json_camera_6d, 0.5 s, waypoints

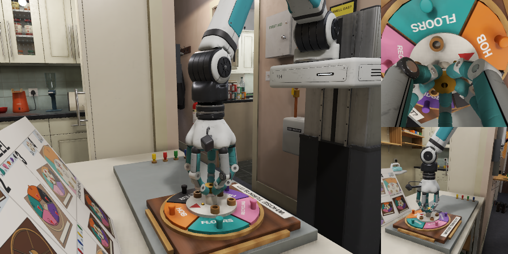R 45 128 564, 2 99 16, -48 -13 87, 21, tips 0 -18 145, 18 -6 146, 12 14 146, -10 16 146, -13 -13 144. Base. Camera 319, -3 -99 -16
{"arm": {"position": [0.045, 0.128, 0.564], "rotation": [-0.879, 0.096, -0.467, -0.476, -0.133, 0.869], "gripper": 0.021, "thumb": [0.000, -0.018, 0.145], "index": [0.018, -0.006, 0.146], "middle": [0.012, 0.014, 0.146], "ring": [-0.010, 0.016, 0.146], "little": [-0.013, -0.013, 0.144]}, "base": [0.000, 0.000, 0.000]}

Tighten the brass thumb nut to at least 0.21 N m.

{"arm": {"position": [0.045, 0.127, 0.564], "rotation": [-0.975, 0.057, -0.213, -0.219, -0.152, 0.964], "gripper": 0.007, "thumb": [0.000, 0.007, 0.128], "index": [-0.017, 0.003, 0.119], "middle": [-0.014, -0.012, 0.118], "ring": [0.007, -0.015, 0.118], "little": [0.014, 0.011, 0.119]}, "base": [0.000, 0.000, 0.000]}
